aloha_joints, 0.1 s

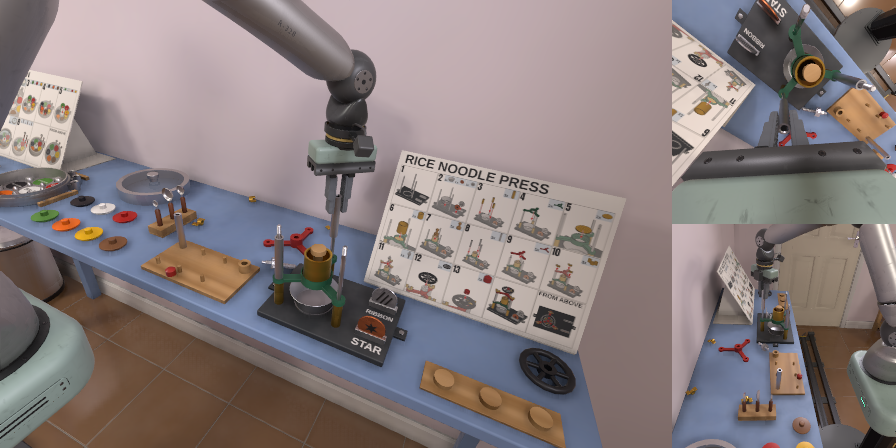R joints 35 28 -1 92 1 61 97, 478 -315 197, 0 1 -100, -72 69 1, 15. Torso joints 517. Base. Camera -41 -518 490, 80 31 -51, 41 -91 9
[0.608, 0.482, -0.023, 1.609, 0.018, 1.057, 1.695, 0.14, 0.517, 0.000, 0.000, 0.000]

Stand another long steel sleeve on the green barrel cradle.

[0.619, 0.521, -0.005, 1.656, 0.009, 0.970, 1.703, 0.00, 0.518, 0.000, 0.000, 0.000]
